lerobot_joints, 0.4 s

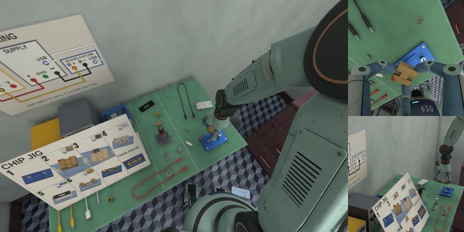R joints -11 20 130 -5 23 139, 340 66 79, -2 -1 -100, -56 -83 2, 43, tips 0 -29 132, 26 14 132, -26 14 132. Torso joints 277. Base. Camera 38 219 709, 49 7 -87, 13 -99 0
{"j1.pos": -10.7, "j2.pos": 20.2, "j3.pos": 129.8, "j4.pos": -5.1, "j5.pos": 23.4, "j6.pos": 139.5, "grip.pos": 30, "thumb_x.pos": 0.0, "thumb_y.pos": -29.2, "thumb_z.pos": 132.2, "index_x.pos": 26.2, "index_y.pos": 14.5, "index_z.pos": 132.4, "middle_x.pos": -25.8, "middle_y.pos": 14.2, "middle_z.pos": 132.4, "t1.pos": 276.7, "forward.pos": 0.0, "left.pos": 0.0, "turn_left.pos": 0.0}

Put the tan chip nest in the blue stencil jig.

{"j1.pos": -7.3, "j2.pos": 21.2, "j3.pos": 134.4, "j4.pos": -6.2, "j5.pos": 18.1, "j6.pos": 159.8, "grip.pos": 20, "thumb_x.pos": 0.0, "thumb_y.pos": -25.6, "thumb_z.pos": 131.0, "index_x.pos": 15.2, "index_y.pos": 10.3, "index_z.pos": 126.6, "middle_x.pos": -14.4, "middle_y.pos": 11.1, "middle_z.pos": 126.9, "t1.pos": 276.7, "forward.pos": 0.0, "left.pos": -0.2, "turn_left.pos": 0.0}
